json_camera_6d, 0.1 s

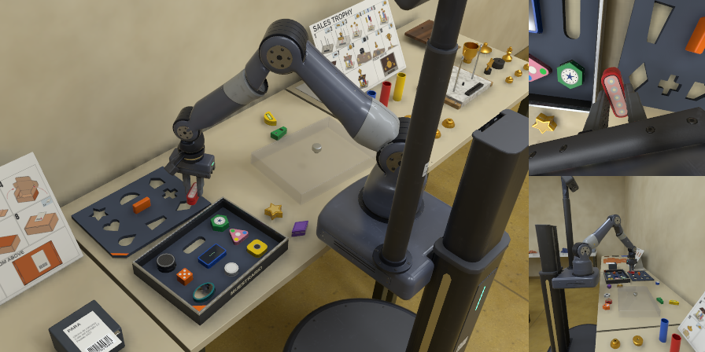R -191 39 1688, -2 75 66, -97 -19 18, 24. Base. Camera 1232, 2 -76 -65
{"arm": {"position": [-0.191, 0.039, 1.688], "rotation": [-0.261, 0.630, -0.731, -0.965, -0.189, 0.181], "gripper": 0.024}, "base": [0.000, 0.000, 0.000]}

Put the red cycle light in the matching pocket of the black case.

{"arm": {"position": [-0.189, 0.079, 1.645], "rotation": [-0.463, 0.570, -0.679, -0.886, -0.321, 0.335], "gripper": 0.000}, "base": [0.000, 0.000, 0.000]}
